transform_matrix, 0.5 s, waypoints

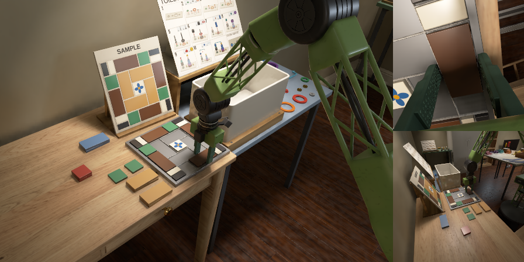R 814 -137 21, 0 0 -100, -100 7 0, 51. Base. Camera 242 667 890, 48 -63 -61, -74 -66 10
matrix: -0.066 -0.998 -0.001 0.814 -0.998 0.066 0.003 -0.137 -0.002 0.001 -1.000 0.021; gripper: 0.051
base: 0.000 0.000 0.000

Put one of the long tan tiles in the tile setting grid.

matrix: -0.066 -0.998 -0.001 0.819 -0.998 0.066 0.003 -0.122 -0.002 0.001 -1.000 0.043
